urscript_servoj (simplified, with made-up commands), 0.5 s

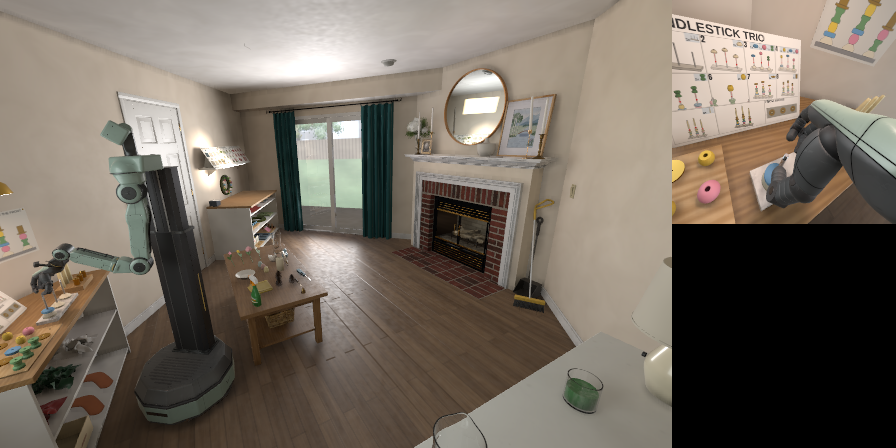R joints 60 0 119 -11 -80 46, 325 -447 154, 33 -6 -94, -20 -98 -1, 31, tips 21 22 131, 21 91 132, 8 52 89, -13 48 80. Torso joints 685. Base. Camera 1353 1292 853, -94 -16 -29, -15 99 -4
servoj([1.0541, 0.0052, 2.0744, -0.1942, -1.3948, 0.7948])
rq_move(186)
set_thumb([0.021, 0.022, 0.131])
set_index([0.021, 0.091, 0.132])
set_middle([0.008, 0.052, 0.089])
set_ring([-0.013, 0.048, 0.080])
set_torso([0.685])
set_base([0.000, 0.000, 0.0000])

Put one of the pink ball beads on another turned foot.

servoj([0.8947, 0.0501, 2.0303, -0.2361, -1.4071, 0.8445])
rq_move(198)
set_thumb([0.022, 0.025, 0.129])
set_index([0.021, 0.087, 0.131])
set_middle([0.008, 0.053, 0.089])
set_ring([-0.013, 0.048, 0.079])
